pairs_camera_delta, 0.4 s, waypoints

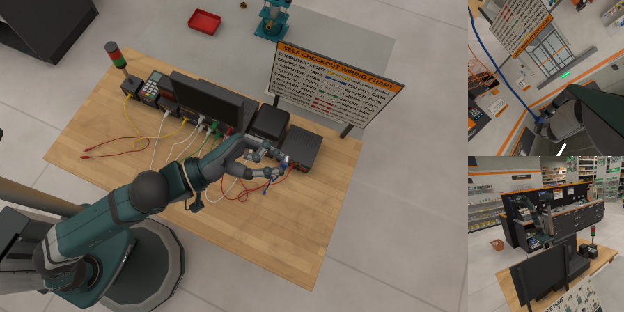R 81 13 525, 95 21 -24, 28 -90 32, 3, tips 15 34 124, 16 59 126, 6 45 62. Base. Camera 2088, 0 -35 -94

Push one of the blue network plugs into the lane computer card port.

rotation rx=+0.0 ry=+0.0 rz=-0.1 grip=-3 thumb thumb_x=+1 thumb_y=+9 thumb_z=-2 index index_x=+1 index_y=-10 index_z=-3 middle middle_x=+0 middle_y=+0 middle_z=+0 | base forward=+0 left=+0 turn_left=+0.0
